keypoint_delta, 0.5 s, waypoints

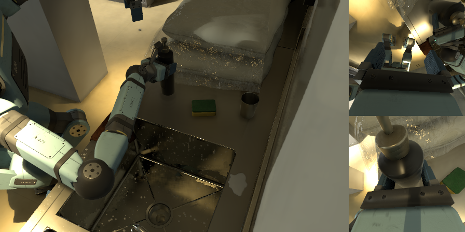R -59 701 892, 55 35 76, 81 0 -58, 59. L -170 522 986, 0 100 0, 35 0 -94, 94. Camera 1144, -3 75 66, 100 4 0

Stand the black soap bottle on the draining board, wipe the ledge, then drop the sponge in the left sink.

R498521506512500492488500510 L499500500
